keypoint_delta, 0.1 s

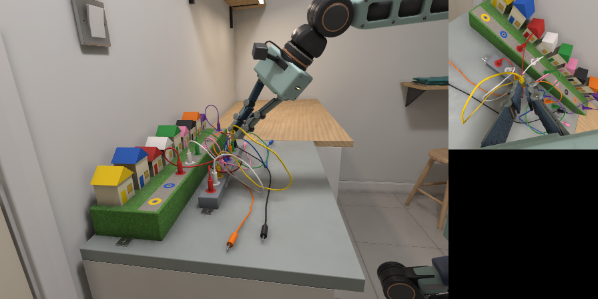R 27 144 591, -59 77 23, -49 -57 66, 10. Base. Camera 303, -2 31 95, 100 5 0

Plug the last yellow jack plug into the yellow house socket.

R466502456475479504493493495 B500500500
